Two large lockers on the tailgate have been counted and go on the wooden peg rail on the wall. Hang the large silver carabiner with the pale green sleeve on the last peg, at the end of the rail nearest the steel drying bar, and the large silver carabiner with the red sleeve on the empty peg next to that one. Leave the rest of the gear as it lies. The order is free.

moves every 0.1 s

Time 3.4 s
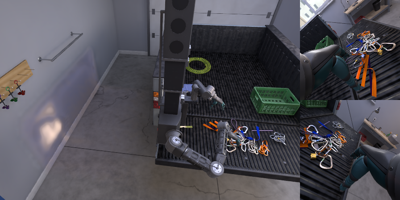C540 R666829500499600500599500485096t515488623i521606624m504606625r487607622e607803422 L659811590500600500401500514096t515512623i521394624m504394625r487393622e592821649

hold
Lm500502500
Li498500500m500519499r500511501
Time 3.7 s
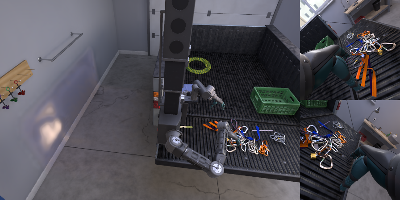C540 R666829500499600500599500485096t515488623i521606624m504606625r487607622e607803422 L659811590500600500401500514096t515512623i521394624m504395625r487393622e592821649

Li496500500m500544485r500542494
Li495500500m502555462r502563467
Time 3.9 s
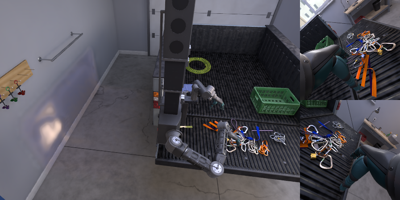C540 R666829500499600500599501485096t515488623i521606624m504606625r487607622e607803422 L659811590500600500401500514086t515512623i518395624m504428617r487423620e592821649

Lm502541456r503551448
Li498500500m502518469r503524456
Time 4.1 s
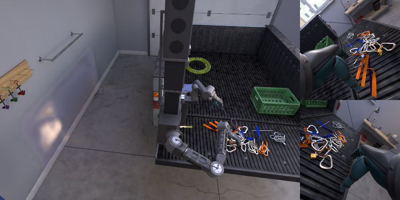C540 R666829500499600500599501485096t515488623i521606624m504606625r487607622e607803422 L659811590500600500401500514072t515512623i516396624m506455585r490460581e592821649

hold
Lm500501494r500501493
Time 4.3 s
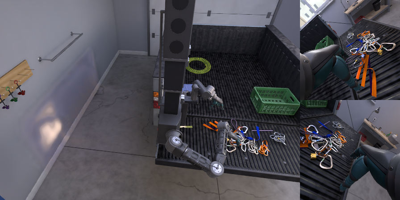C540 R666829500499600500599501485096t515488623i521606624m504606625r487607622e607803422 L659811590500600500401500514071t515512623i516395624m506457579r490461570e592821649

Lm500500495r500499496
Rm500498500
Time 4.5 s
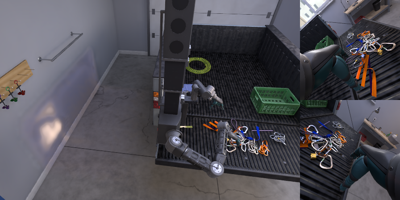C540 R666829500499600500599501485096t515488623i521606624m504606625r487607622e607803422 L659811590500600500401500514072t515512623i515394624m506457575r490460567e592821649

Ri498500500m500481499r500489501 Lr500499498
Ri496500500m500456485r500458494
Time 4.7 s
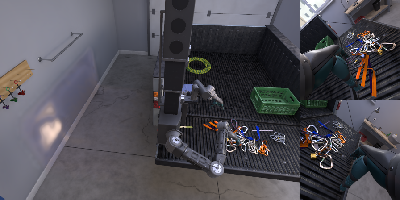C540 R666829500499600500599501485096t515488623i520606624m504594625r487600622e607803422 L659811590500600500401500514072t515512623i515394624m506456574r490460566e592821649

Ri495500500m502445462r502437467
Rm502459456r503449447
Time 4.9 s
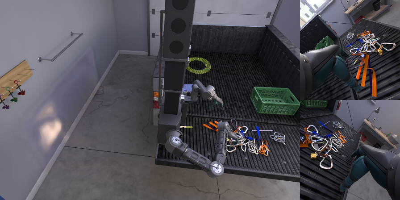C540 R666829500499600500599500485076t515488623i517605624m505553599r488550603e607803422 L659811590500600500401500514072t515512623i515394624m506456574r490460566e592821649

Ri498500500m502482469r502478457
Rr501496479
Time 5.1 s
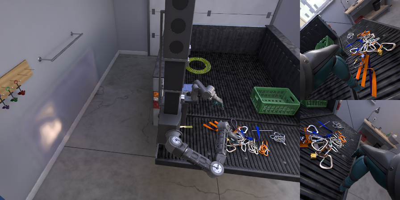C540 R666829500499600500599500485071t515488623i516604624m506544580r490540572e607803422 L659811590500600500401500514072t515512623i515394624m506456574r490460566e592821649

Rm500499494r500499493
Rm500500495r500500495
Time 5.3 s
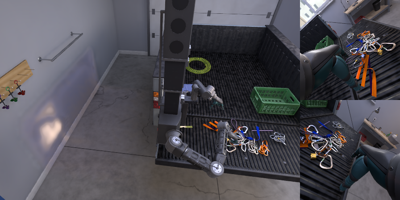C540 R666829500499600500599500485072t515488623i516605624m506543577r490539569e607803422 L659811590500600500401500514072t515512623i515394624m506456574r490460566e592821649

B505500500
B518500500
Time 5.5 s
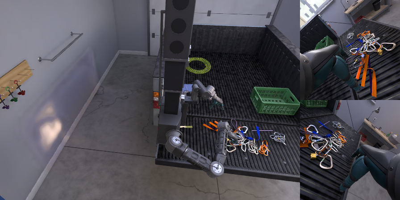C540 R667829500499600500599501485072t515488623i516605624m506544574r490540566e608803422 L660811590500600500401500514072t515512623i515394624m506457574r490460566e592821649

B535500501
B547500501
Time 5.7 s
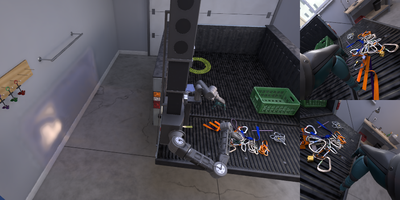C540 R675829499499600500599501485072t515488623i516605624m506544574r490540566e614803421 L667811589500600500401500514072t515512623i515394624m506457574r490460566e598821648

B549500501
B541500501
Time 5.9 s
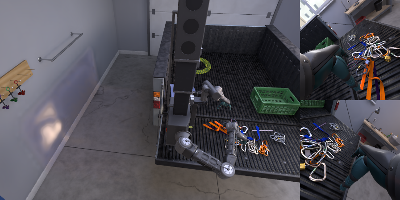C540 R686828497500600500599500485072t515488623i516605624m506544574r490540566e624803420 L679811587501600499401501514072t515512623i515394624m506457574r490460566e608821646

B525500501
hold
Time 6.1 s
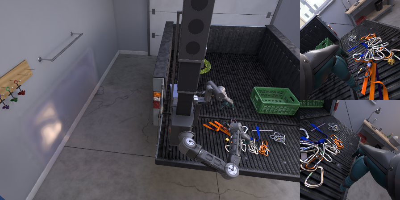C540 R691828497500600500599500485072t515488623i516605624m506544574r490540566e631803419 L683811587501600499401501514072t515512623i515394624m506457574r490460566e614821645

hold
hold
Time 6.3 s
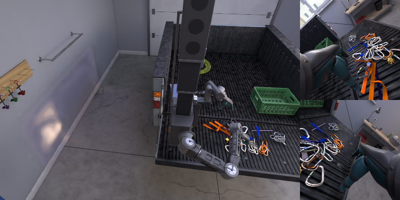C540 R689829497499600500599501485072t515488623i516605624m506544574r490540566e631803419 L682811587500600500401500514072t515512623i515394624m506457574r490460566e615821645

hold
hold
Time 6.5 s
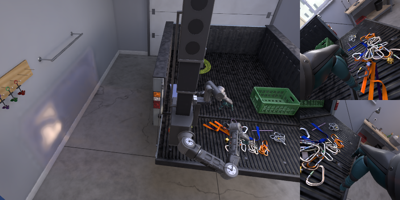C540 R689829497499600500599500485072t515488623i516605624m506544574r490540566e630803419 L682811587500600500401500514072t515512623i515394624m506457574r490460566e614821646

hold
hold
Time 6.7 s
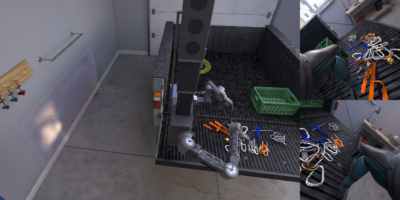C540 R689829497499600500599501485072t515488623i516605624m506544574r490540566e630803419 L682811587500600500401500514072t515512623i515394624m506457574r490460566e614821646

R500503502500504500500t500505501i500495501 L509506498500502500500t500495501i500505501e499494504
R500506505500508500500t500512501i500489501 L520512496500505500500t500488501i500511501e500490506
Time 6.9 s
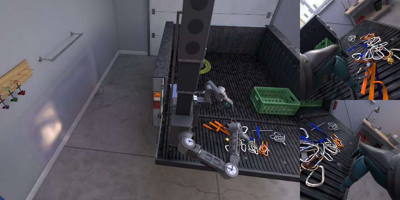C540 R689829498499600500598501482067t515491624i516602625m506544574r490540566e631803419 L684813586500600500401500516067t515509624i516398625m506457574r490460566e614820646

R500510509500512500500t500513501i500487501 L532519494500509500500t500487501i500513501e505495500
R500513510500515500500t500511498i500487494 L539524493500511500500t500489498i500514494e512505491
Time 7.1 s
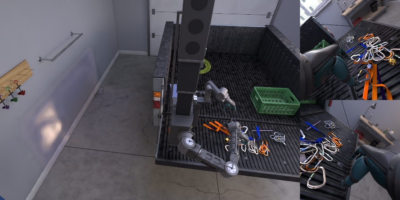C540 R689831500499600500596501473053t515500624i516593625m506544574r490540566e632804422 L691816585500600500403500522053t515500624i516407625m506457574r490460566e615818646

R501514510500518500500t500510493i500487487 L544528490500512500500t500490493i500513487
R501515510500518500500t500513484i500488483 L545529490500512499500t500487484i500512483
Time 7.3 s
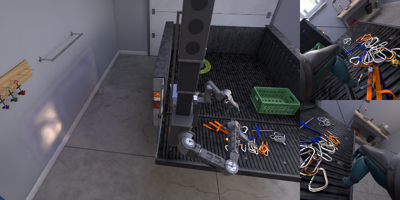C540 R690834501499600500592501461041t515507620i516582616m506544574r490540566e634805427 L700822583499600500405499530041t515493620i516418616m506457574r490460566e619820643

R500514512500518500500t501511485i501490489e509500524 L545528491500512499500t501489485i501510489
R499515512500518500500t501511489i501490495e509494521 L545528491500512499500t501489489i501510495
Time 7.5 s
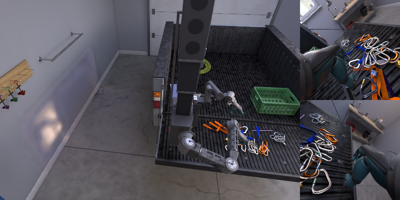C540 R689837504499600500586501449030t516515609i516576608m506544574r490540566e635806431 L709828581499600500408499538030t516485609i516424608m506457574r490460566e622822639

R500514511500518499500t501511496i501490499e509491521 L545528490500512499500t500494498i500500499
R501515511500518500500t501508498i501494499e508493521 L545528490500512499500t500490497i501509497m500500498r500500498
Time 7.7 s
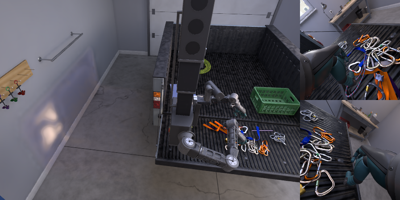C540 R690840506500600500579500439020t517522607i517570608m506544574r490540566e637804435 L718833579500600500411500546024t516480608i516426608m506457574r490460566e627824635

R501515511500518500500t500503500i501495500e508492523 L545528490500512499500t500496499i500503500m500500501r499500500
R500517512500518500500e507494524 L545529491500513500500m500500501r500500501
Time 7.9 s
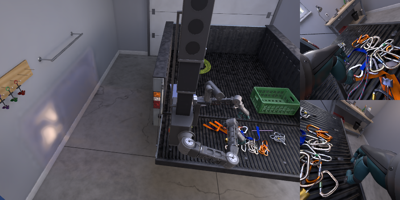C540 R690844508500600500570500429017t517524607i517568608m506544574r490540566e639803440 L727839578499600500415500553017t516476606i517431607m506457574r490460565e632825629

R500517511500518500500t500499500i500498500e506495524 L544529490500512500500r500500501
R500520511500517500500t501503500e505496524 L542531491500511499500i500502500
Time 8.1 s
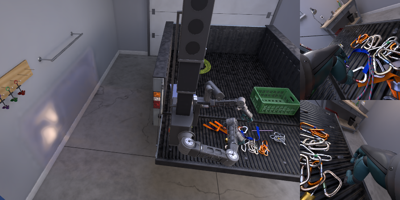C540 R690847511500600500561500421017t517523607i517567608m506543574r490540566e640802445 L736845576499600500420499560018t516477606i517430608m506457574r490460566e637824623

R500524511500517500500e504495524 L535533492500510499500t501493498i502509497m500500498r500500498
R500529510500516500500t500501499i500498499e503496524 L527535494500508499500t500499500i500500499m501500500r500500499
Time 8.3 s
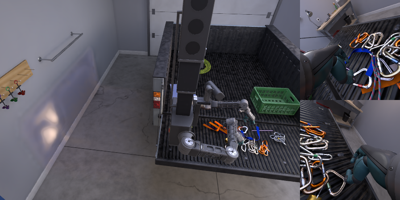C540 R690853513500600500551500414014t518526607i517566608m506543574r490540566e641801450 L743852574499600500424499565013t517474605i518435606m506457573r490460565e642824616

R500533507500511500500t500504498i501494498m500500498r500500498e502496518 L516536496i499497500m500500501r500500501
R500534503500505500500t499501499i500498499m501500500r500500499e502495512 L507535498500502499500t500503501m500500501r500500501
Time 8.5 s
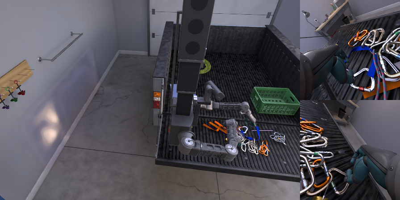C540 R690860514500600500545500411011t517527606i518563607m506543573r490540565e642800454 L746859574499600500426500567016t517475606i517431607m506457575r490460566e644824612

R500527500t500505499i500496499m500500498r500500498e501498506 L501528499
R500517500t500500501i499504501m500500502r500500501e500501503 L500519499
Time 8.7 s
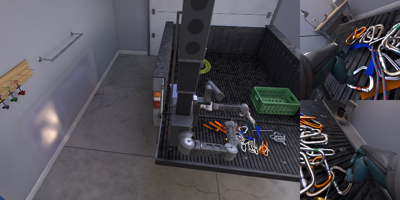C540 R690865514500600500544500410009t517529605i518563606m506543572r490540564e642799456 L746864573500600500426500568017t517476606i517430607m506457574r490460566e644825611

R500508500t500499501e499503499 L500509500
Rm500500502
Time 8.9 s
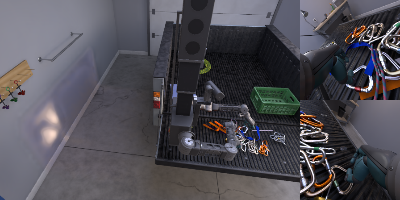C540 R690866514500600500545500410012t517528606i517566607m506543574r490540566e642800456 L746866574500600500426500568017t517476606i517430607m506457574r490460566e643826611

R500500500 L500500500
hold
R500500500 L501500500
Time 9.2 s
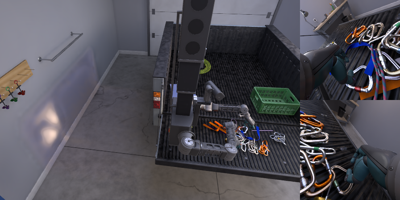C540 R690866514500600500545500411013t517527606i517567607m506543574r490540566e642800456 L746866573500600500426500568017t517476606i517430607m506457574r490460566e643826611

R500505498 L502504501500499500500
R500510496 L503509502500498500500
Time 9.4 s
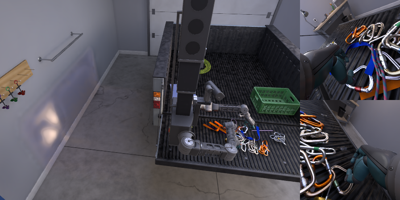C540 R690866514500600500545500411013t517527606i517567607m506543574r490540566e642801456 L746866574500600500426500567017t517476606i517430607m506457574r490460566e643826611

R500516494 L504516502500497500500
R500517494 L504520503500497500500
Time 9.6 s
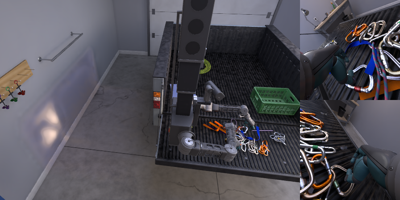C540 R690869513500600500545500411013t517527606i517567607m506543574r490540566e641802455 L747869574500600500425500566017t517476606i517430607m506457574r490460566e643826610

R500518495500499500500 L504520503
R500517497 L502518502
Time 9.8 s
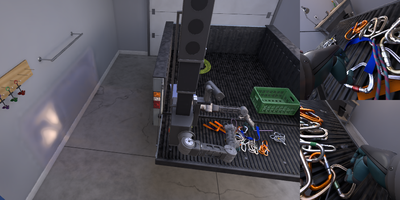C540 R690873511500600500545500411013t517527606i517567607m506543574r490540566e641804454 L748874575500600500424500564017t517476606i517430607m506457574r490460566e644827608

R500517498 L501516500
R500516499 L500516500501499500500
